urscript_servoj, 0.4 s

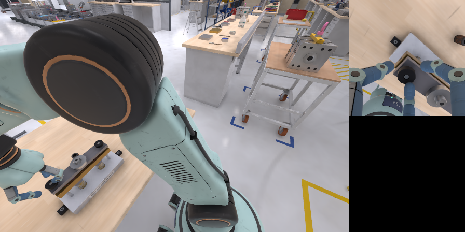R joints -20 11 96 -3 63 107, 432 156 1026, 1 1 -100, 7 -100 -1, 41, tips 0 -32 147, 29 17 146, -15 14 140. Torso joints 216. Base. Head -66 45. Camera 9 135 1467, 29 -65 -70, -92 -40 0
servoj([-0.3502, 0.1857, 1.6820, -0.0608, 1.0983, 1.8759])
rq_move(181)
set_thumb([0.000, -0.032, 0.147])
set_index([0.029, 0.017, 0.146])
set_middle([-0.015, 0.014, 0.140])
set_torso([0.216])
set_base([0.000, 0.000, 0.0000])
set_head([-1.1560, 0.7768])

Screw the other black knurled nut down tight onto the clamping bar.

servoj([-0.3472, 0.1831, 1.7029, -0.0594, 1.0852, 1.3513])
rq_move(136)
set_thumb([0.000, -0.031, 0.147])
set_index([0.027, 0.016, 0.146])
set_middle([-0.057, 0.024, 0.149])
set_base([0.000, 0.000, 0.0003])
